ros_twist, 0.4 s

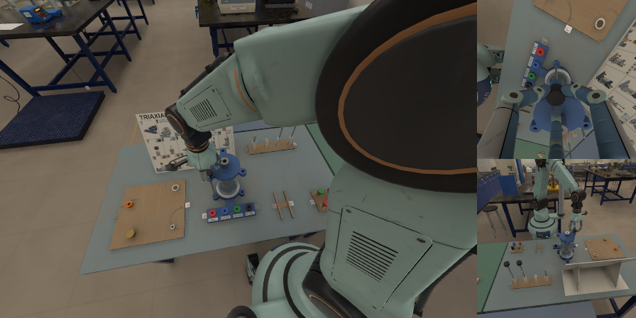R 333 260 232, 0 0 -100, 100 -9 0, 23, tips 0 -20 146, 16 8 146, -18 10 146. Base. Camera 40 198 718, 56 -9 -82, -16 -99 0

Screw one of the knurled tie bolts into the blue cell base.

twist: {linear: {x: 0.001, y: -0.005, z: 0.001}, angular: {x: -0.02, y: 0.00, z: -2.21}}
gripper: {position: 0.008}
thumb: {thumb_x: 0.000, thumb_y: 0.000, thumb_z: 0.000}
index: {index_x: 0.000, index_y: 0.000, index_z: 0.000}
middle: {middle_x: 0.000, middle_y: 0.000, middle_z: 0.000}
cmd_vel: {linear: {x: 0.000, y: 0.000}, angular: {z: 0.000}}
